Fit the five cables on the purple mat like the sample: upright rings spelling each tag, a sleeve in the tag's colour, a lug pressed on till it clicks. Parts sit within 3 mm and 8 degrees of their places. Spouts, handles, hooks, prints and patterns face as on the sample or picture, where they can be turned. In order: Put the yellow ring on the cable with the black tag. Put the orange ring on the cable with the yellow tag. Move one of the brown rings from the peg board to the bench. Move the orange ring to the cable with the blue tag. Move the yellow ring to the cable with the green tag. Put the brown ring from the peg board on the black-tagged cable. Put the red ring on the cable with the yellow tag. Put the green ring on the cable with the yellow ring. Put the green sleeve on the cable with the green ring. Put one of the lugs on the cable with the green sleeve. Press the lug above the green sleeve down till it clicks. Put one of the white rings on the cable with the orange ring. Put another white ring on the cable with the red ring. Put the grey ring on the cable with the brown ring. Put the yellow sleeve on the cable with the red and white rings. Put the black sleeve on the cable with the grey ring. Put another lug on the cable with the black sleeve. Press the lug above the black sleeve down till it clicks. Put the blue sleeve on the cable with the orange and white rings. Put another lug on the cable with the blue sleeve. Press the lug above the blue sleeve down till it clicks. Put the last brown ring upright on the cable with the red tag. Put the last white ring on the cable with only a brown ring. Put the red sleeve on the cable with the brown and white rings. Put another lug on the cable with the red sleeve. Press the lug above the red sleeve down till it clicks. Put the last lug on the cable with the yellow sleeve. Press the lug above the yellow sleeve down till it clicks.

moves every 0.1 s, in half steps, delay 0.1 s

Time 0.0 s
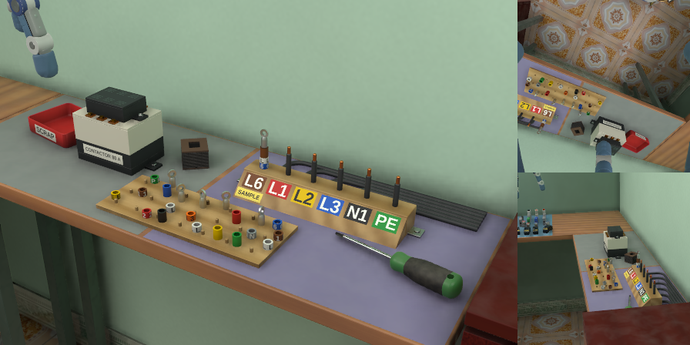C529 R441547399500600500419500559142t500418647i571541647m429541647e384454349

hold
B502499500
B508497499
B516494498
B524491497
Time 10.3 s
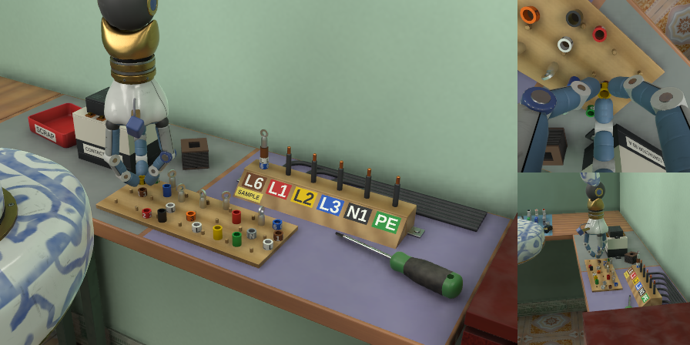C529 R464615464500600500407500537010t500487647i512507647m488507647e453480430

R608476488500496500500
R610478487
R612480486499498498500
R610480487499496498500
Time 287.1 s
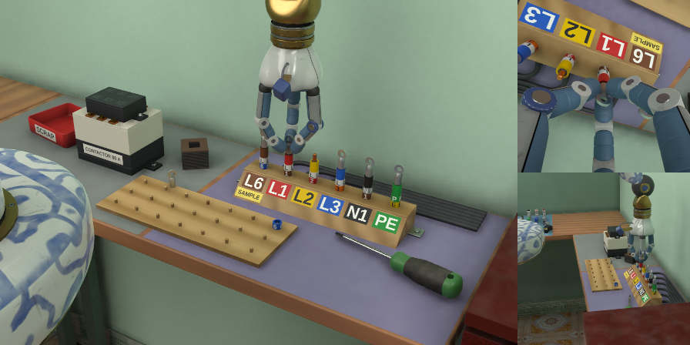C529 R515606471500600500424500565007t500488647i510505647m490506647e479490423

Rt500499500i501501500m499500500
Rt500498500i502501500m498501500
Rt500497500i503501500
Rt500496500i503501500m497502500
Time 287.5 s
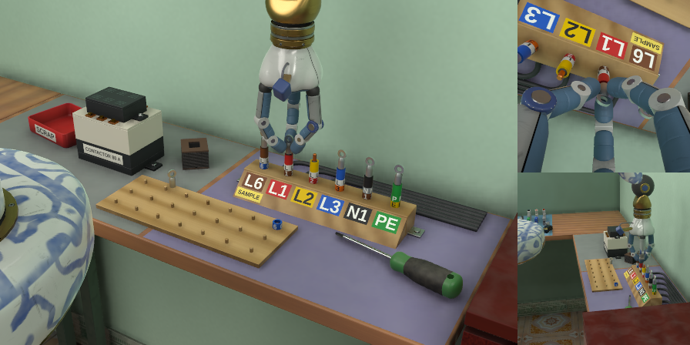C529 R515606471500600500424500565009t500487647i511506647m489506647e479490423

Rt500496500i504502500m497502500
hold
hold
hold
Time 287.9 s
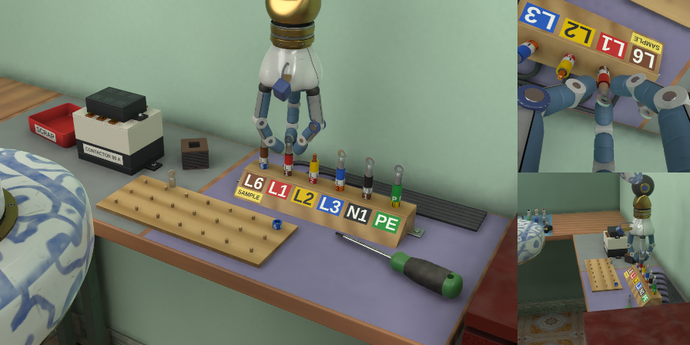C529 R515606471500600500424500565018t500483647i515508647m486508647e479490423

R500498500
R500494500
R500488500500496500500
R500478500500488500500
R500470500500482500500
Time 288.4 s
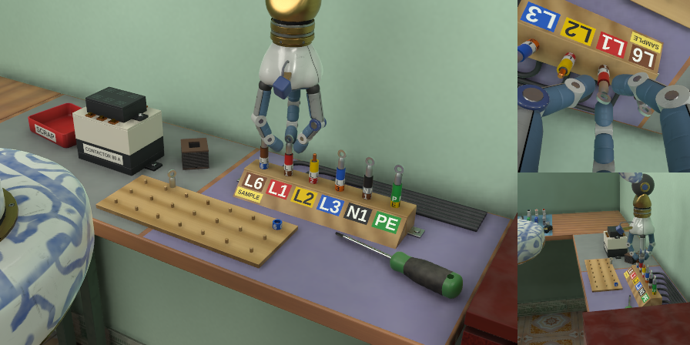C529 R515605471500600500424500564019t500482647i515508647m485509647e478489423

R500470500501480502500
R500478500500484500500i499500500
R500490500500490500500
R498498501
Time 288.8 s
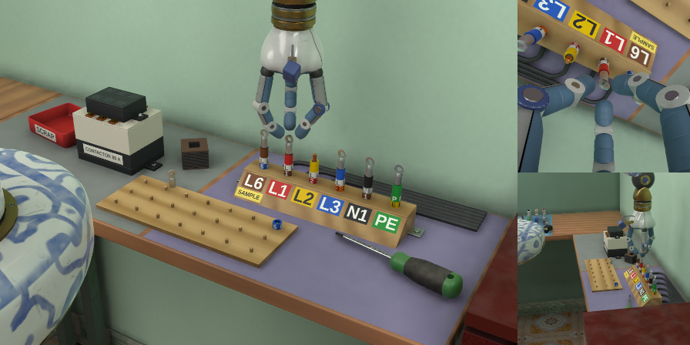C529 R515600471500600500416500554019t500482647i515508647m485509647e478487420

hold
hold
Rt500506500i495497500m505497500
hold
Rt500506500m505497500
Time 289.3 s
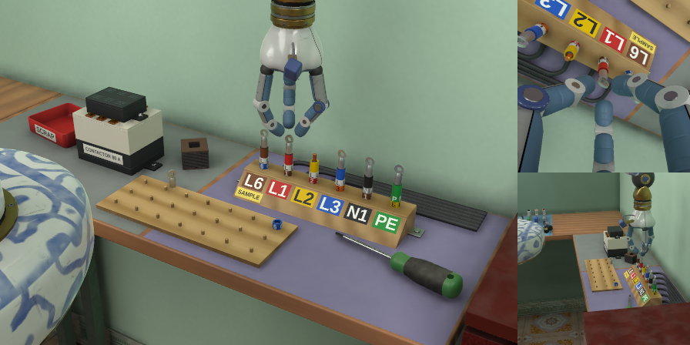C529 R515599472500600500415500553017t500483647i514508647m486508647e478487420

Rt500506499i495497499m505497499
Rt500506500i495497500m505497500
Rt500506500m505497500
Rt500505500i496498500m505497500
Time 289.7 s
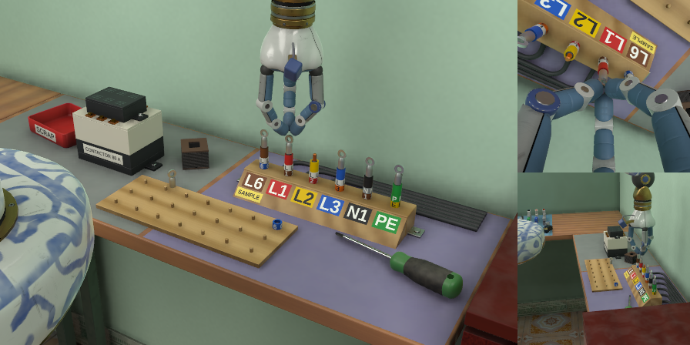C529 R515599472500600500415500553002t500491647i508505647m492505647e478487420

Rt500504498i495497497m505497497
R500502500t500506497i493496496m507496496
R500506500500502500500
R502512499
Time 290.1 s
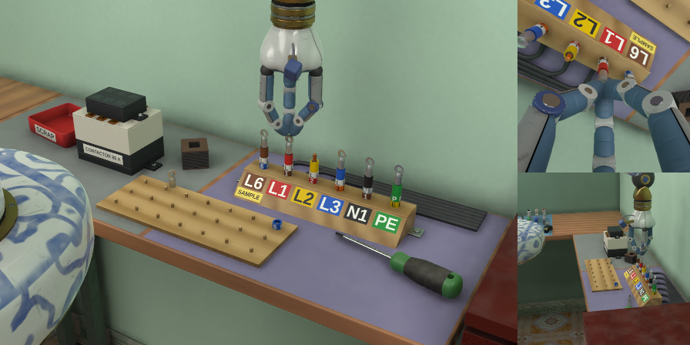C529 R515600472500600500415500553000t500493647i507504647m494504648e478487420

R500516500
R500518500
R500522500t500506497i492495496m507495496
R500528500
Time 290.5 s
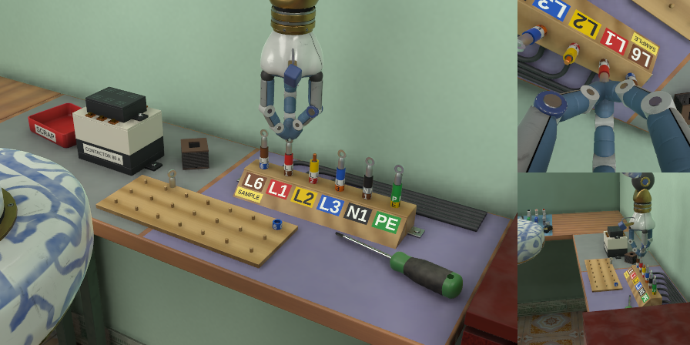C529 R515601472500600500416500554000t500496646i505503646m495503647e479488421

R497532499
R497532499
hold
R494522502
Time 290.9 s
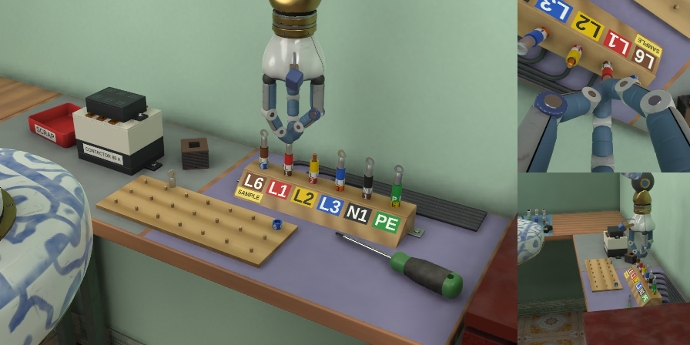C529 R516603471501600500416501554000t500499644i507502647m494502647e479488421

R492506503t500503499i489495494m511495494
R493496504t500504498i488495493m512495493
R495488503
R495486503t500504499i490497495m509498496
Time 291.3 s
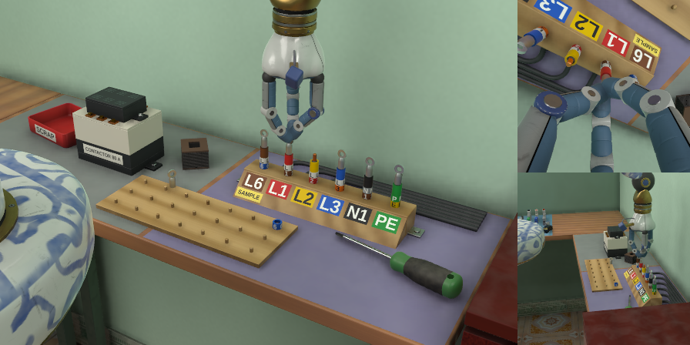C529 R516602471500600500416500554000t500497645i507501647m493501647e479488421

R497490502m510497495
R500496500t500505498i488495494m511495494
Ri487494493m513494493
Ri486494492
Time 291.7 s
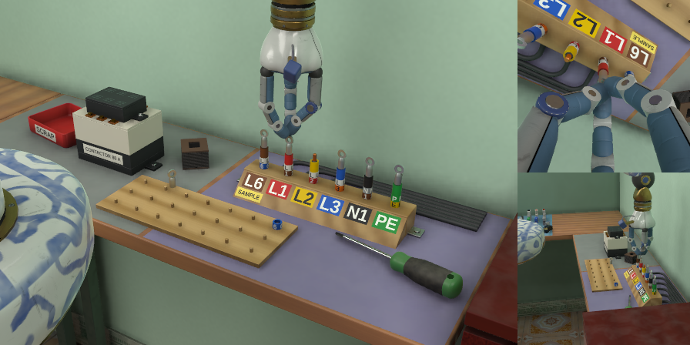C529 R515600472500600500416500554000t500498646i509503649m492503648e478487420

Rt500506497i485493492m515493492
Ri485493491m516493491
Rt500507496i484493490m516492490
Rt500504497i487494492m513494492
R500504500t500497499i494499495m506499495
R500510500t500488501i504504498m496504498
R500520500t500484501i507507499m492507499
R500528500i507506500
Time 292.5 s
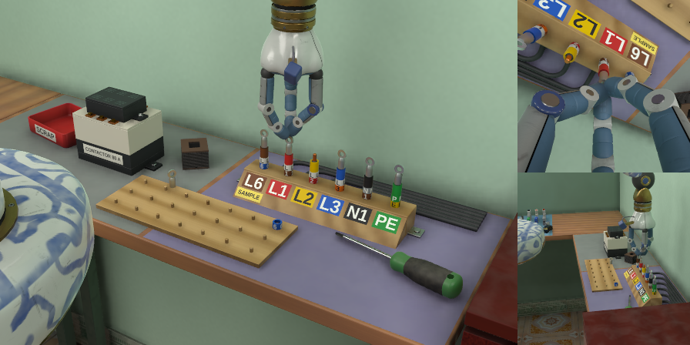C529 R515601472500600500416500554001t500495644i510504647m491504647e479488420

R500530500t500493501i505504501
R500522500i502501500m498501500
hold
Rt500501500
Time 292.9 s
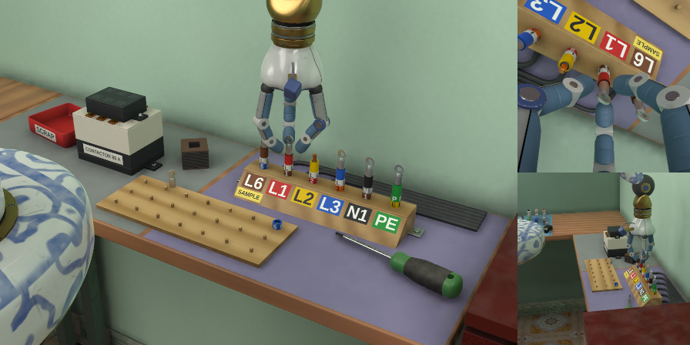C529 R515606472500600500416500554021t500481646i516510647m484510647e480490422

Ri499499500m501499500
hold
Rt500505500i496497500m505497500
Ri495497500m505497500
Rt500505500i495497500m505497500
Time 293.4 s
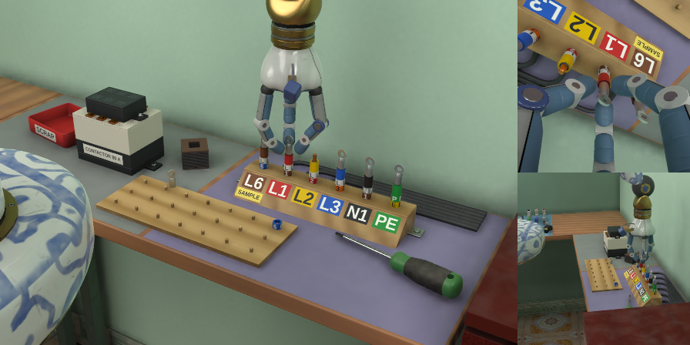C529 R515607472500600500416500554016t500484647i514508647m486508647e480491422

Rt500505500i495497499m505497499
Rt500505500i495497499m505497499
Rt500499500i499500500m503498500
Rt500500499i498499499m502499499
R500502500
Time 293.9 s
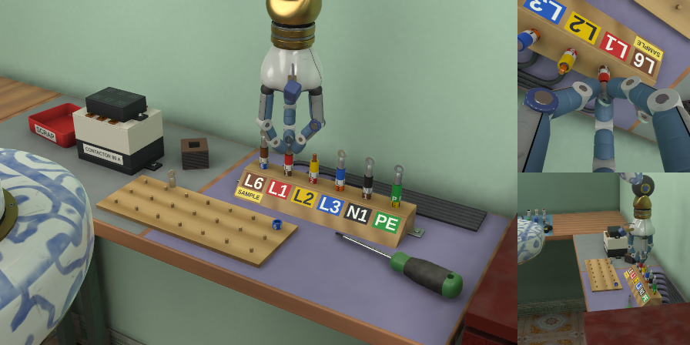C529 R515606472500600500416500554007t500488647i510506648m491506648e480491422

R500500500t500502499
R500498500m501499499
R500496500
R500494500
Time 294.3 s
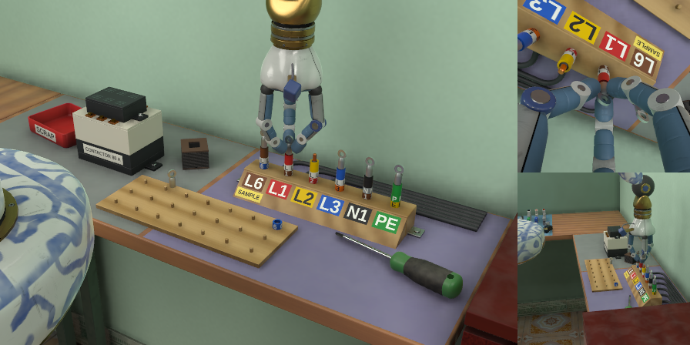C529 R515607472500600500416500554007t500488646i510506647m490506647e480491422

hold
hold
Ri498498499
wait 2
R500496500t500501499i499499499
Rt500501500i499500500m501500500
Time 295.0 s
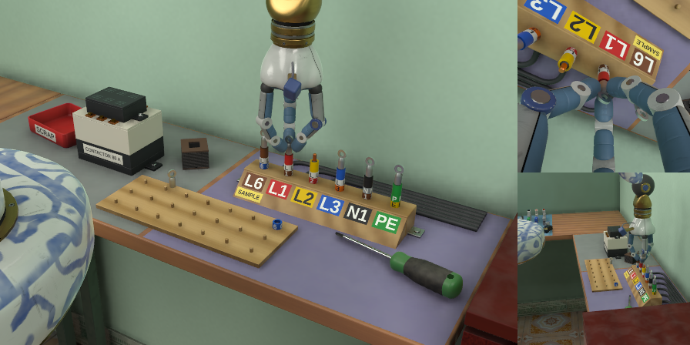C529 R515606472500600500416500554007t500488647i510506647m490506647e480490422

R500494500t500499500i501501500m499501500
R500490500t500498500i502501500m498501500
R499472498500498500500t500497500i502502500m497501500
R494454499500494500500t500497500i503502500m497502500
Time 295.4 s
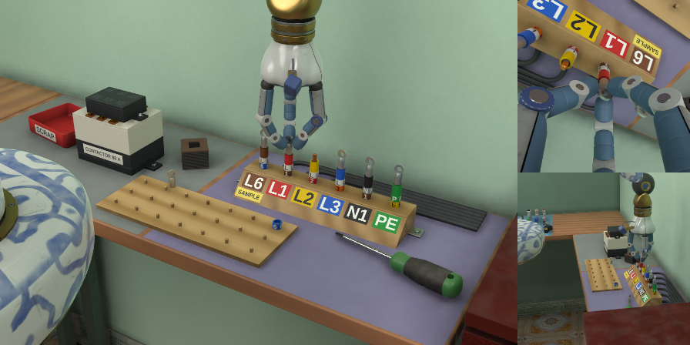C529 R515604472500600500416500554010t500486647i511506647m489506647e480490422

R484444501500482500500t500497500i504502500m495503500
R471446502500472500500m497502500
R453466504500466500500
R440490503498462501500e473476498
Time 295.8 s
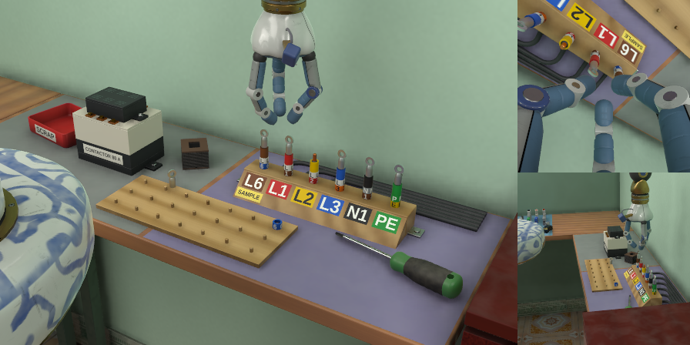C529 R511594472501600500409500541018t500483647i515508647m485509647e476483418

R437510505498462501500i500500499
R438520504500462500500
R440528503501464502500
R440530503501464502500
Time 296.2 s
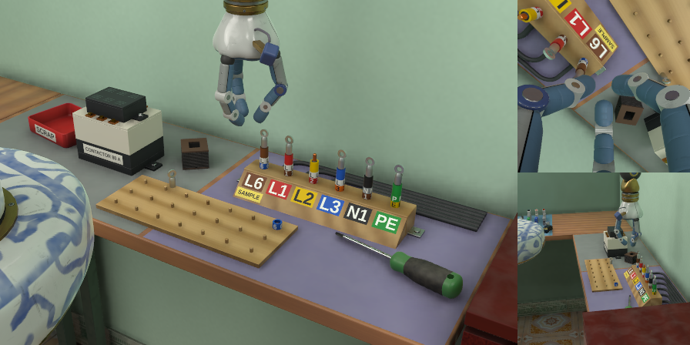C529 R498596472501600500401501515019t500482647i515508646m485509647e471480418

R443534503500462500500
R446536504500462500500
R446538504500462500500
R446540504500464500500
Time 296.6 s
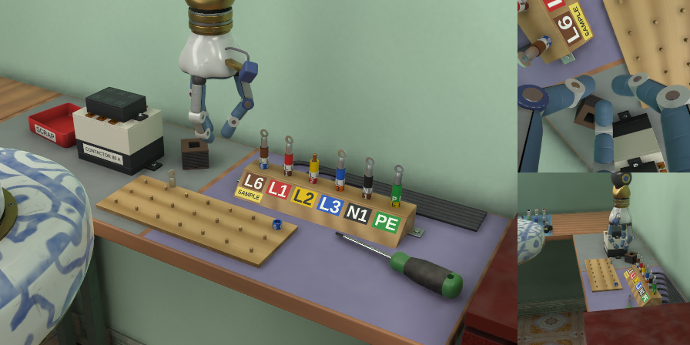C529 R486603473500600500401500488019t500482647i515508646m485509647e470480421

R447540503500464500500
R450540503501464502500
R453538501501472502500
R459532502500482500500
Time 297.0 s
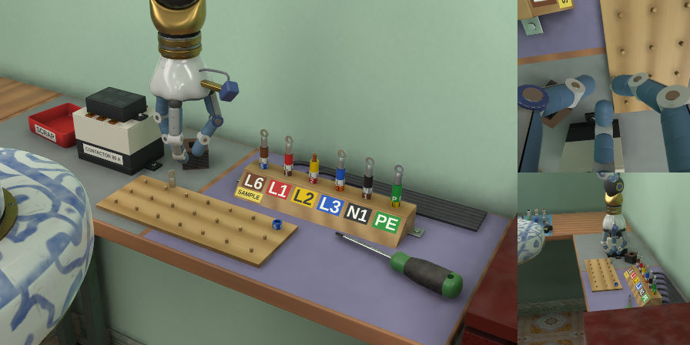C529 R476612474500600500407500463019t500482647i515508646m485509647e469484425

R477520501
R491506501500498500500
hold
hold
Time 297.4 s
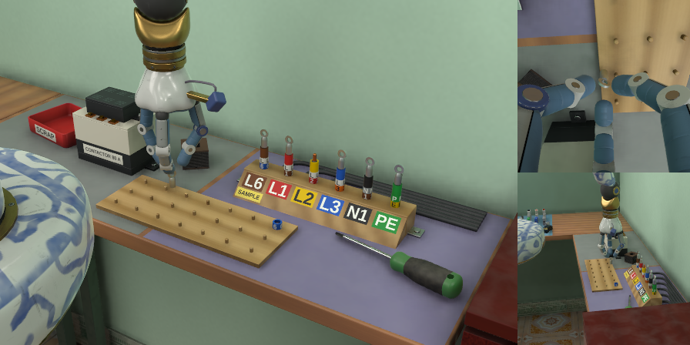C529 R471615474500600500409500458019t500482647i515508646m485509647e467486429

R500510500
R502522499
R502530499
R500528500
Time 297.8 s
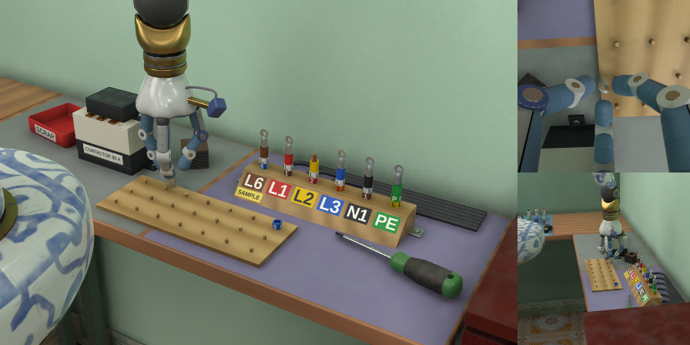C529 R471618474500600500409500458019t500482647i515508646m485509647e467487430

R499522498
R500514500
R500506500
hold
